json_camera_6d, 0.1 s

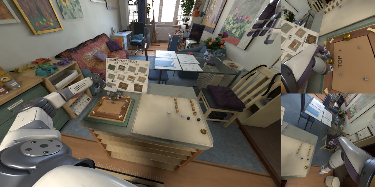R 373 -181 292, 0 75 66, 42 -60 68, 96, tips 15 -12 123, 21 106 124, 4 106 125, -13 107 122, -28 104 102. L -219 39 780, -2 76 65, -95 19 -24, 29, tips 15 -25 124, 24 -69 125, 6 -69 125, -10 -41 65, -22 -40 58. Base. Head 25 41. Camera 600, 0 -75 -66
{"right": {"position": [0.373, -0.181, 0.292], "rotation": [-0.908, -0.278, 0.315, 0.420, -0.598, 0.682], "gripper": 0.096, "thumb": [0.015, -0.012, 0.123], "index": [0.021, 0.106, 0.124], "middle": [0.004, 0.106, 0.125], "ring": [-0.013, 0.107, 0.122], "little": [-0.028, 0.104, 0.102]}, "left": {"position": [-0.219, 0.039, 0.780], "rotation": [0.305, 0.626, -0.718, -0.952, 0.189, -0.240], "gripper": 0.029, "thumb": [0.015, -0.025, 0.124], "index": [0.024, -0.069, 0.125], "middle": [0.006, -0.069, 0.125], "ring": [-0.010, -0.041, 0.065], "little": [-0.022, -0.040, 0.058]}, "base": [0.000, 0.000, 0.000], "head": [0.433, 0.720]}

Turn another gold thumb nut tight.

{"right": {"position": [0.374, -0.181, 0.293], "rotation": [-0.907, -0.278, 0.315, 0.420, -0.598, 0.683], "gripper": 0.096, "thumb": [0.015, -0.012, 0.123], "index": [0.021, 0.106, 0.124], "middle": [0.004, 0.106, 0.125], "ring": [-0.013, 0.107, 0.122], "little": [-0.028, 0.104, 0.102]}, "left": {"position": [-0.217, 0.039, 0.780], "rotation": [0.633, 0.511, -0.581, -0.774, 0.414, -0.479], "gripper": 0.029, "thumb": [0.015, -0.025, 0.124], "index": [0.024, -0.068, 0.125], "middle": [0.006, -0.069, 0.125], "ring": [-0.010, -0.040, 0.066], "little": [-0.022, -0.040, 0.058]}, "base": [0.000, 0.000, 0.000], "head": [0.433, 0.720]}
